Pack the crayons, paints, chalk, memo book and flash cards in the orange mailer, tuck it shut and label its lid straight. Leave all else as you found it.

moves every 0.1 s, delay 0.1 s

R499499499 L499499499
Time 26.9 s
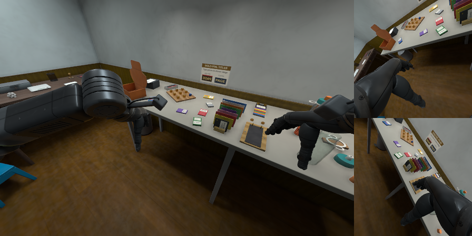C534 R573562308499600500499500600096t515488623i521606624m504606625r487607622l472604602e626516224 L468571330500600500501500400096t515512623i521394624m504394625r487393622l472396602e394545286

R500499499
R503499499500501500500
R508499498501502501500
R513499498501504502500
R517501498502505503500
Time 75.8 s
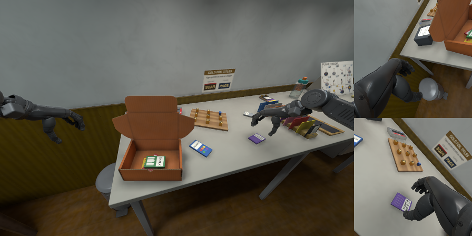C534 R603593365499600501450498587067t515505624i521588625m504588625r487589622l473589609e623548267 L397576335500600500460500408064t515493624i521414626m504414625r487413622l474418611e365555244

hold
hold
R500515499t500501500r500498500l500499500
R500529499500501499500t500506500i500498500m500499500
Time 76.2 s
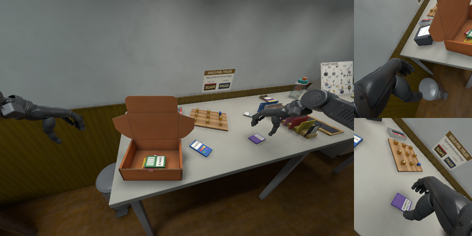C534 R603594365499600501450498587067t515506624i521588625m504588625r487588622l473588609e623549267 L397576335500600500460500408064t515493624i521414626m504414625r487413622l474418611e365555245

R500535498500502499500t500502500
R500526499t500505500i500497500m500498500l499503499
R500520499t500499500i499500500m500499500l499505499
R499515499
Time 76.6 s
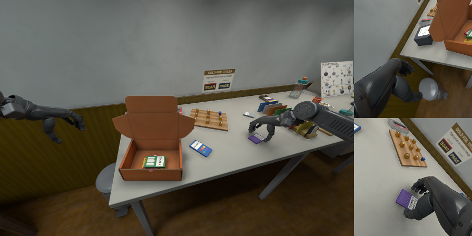C534 R603606365500600501452499588061t516510624i521585625m504586626r487587622l473586610e623553267 L397576335500600500460500408064t515493624i521414626m504414625r487413622l474418611e365555245

R499508499i500501500
Rl500501500
Rt500499500l500499500
Rl500499500
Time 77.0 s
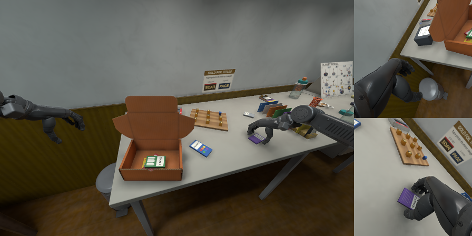C534 R603608365500600501452499588063t515508624i521586625m504586625r487587622l472590609e624554267 L397576335500600500460500408064t515493624i521414626m504414625r487413622l474418611e365555245

Rl499502499
Rt500506500i500495500m500494500r500494500l499499499
Rt500512500i500489500m500489500r500489500l499494499
Rt500513500i500488500m500488500r500488500l500493499
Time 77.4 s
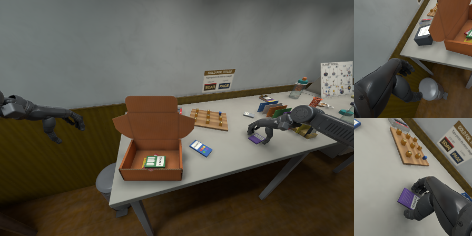C534 R603608365500600501452499588059t515509624i521584625m504583625r487584622l473584611e624554267 L397576335500600500460500408064t515493624i521414626m504414625r487413622l474418611e365555245

R501501499t500512500i500493500m500495500r500495500
Rt500499500i500495500m500498500r500495500
Rt500502500i500498500r500495500l500495500
Rt500507499i500496499m500497499l500494500
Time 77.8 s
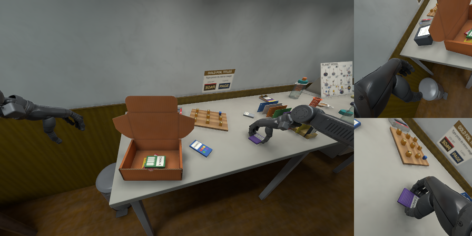C534 R603607365500600501452499588046t515514625i521575626m504576626r487574622l473578609e623554268 L397576335500600500460500408064t515493624i521414626m504414625r487413622l474418611e365555245

hold
Rt501510499i500496499m500497499r500499500l500496500
Rt500509499
hold
hold
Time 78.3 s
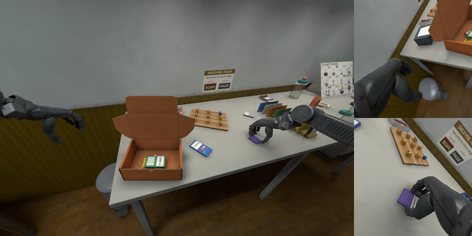C534 R603608365500600501452499588045t515515624i521575625m504575625r487572622l473571609e623554268 L397576335500600500460500408064t515493624i521414626m504414625r487413622l474418611e365555245

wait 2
R499490498500501501500
R497477497e501489497
R489461494501504500500
R481452490501508500500
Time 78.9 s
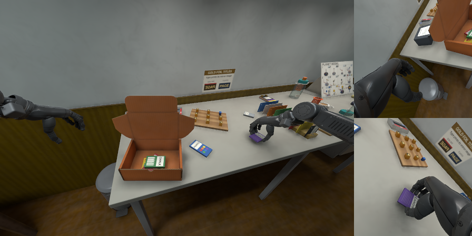C534 R602603364499600501453499588045t515515624i521575625m504575625r487572622l473571609e624552267 L397576335500600500460500408064t515493624i521414626m504414625r487413622l474418611e365555244

R471450486500511500500
R464453483500513500500
R456463480500514500500e500480494 Le500499501
R450473477500515500500e498480496
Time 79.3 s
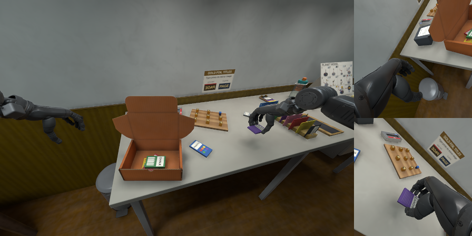C534 R591584359500600502467498594045t515515624i521575625m504575625r487572622l473571609e625545263 L397576335500600500460500408064t515493624i521414626m504414625r487413622l474418611e365555245

R446485475499515501500
R444491474500514501500
R443497473500514501500
R443498474500514500500e483482518
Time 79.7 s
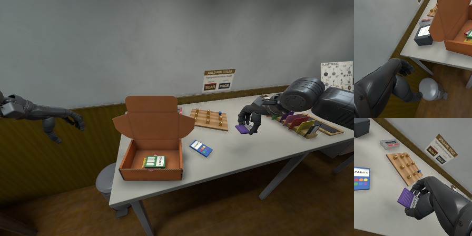C534 R567579348500600502488498599045t515515624i521575625m504575625r487572622l473571609e623537264 L397575335500600500460500408064t515493624i521414626m504414625r487413622l474418611e365555244

R443499474499514500500e477478523
R443498474499514500500
R444498474500513501500
R443498474500513501500
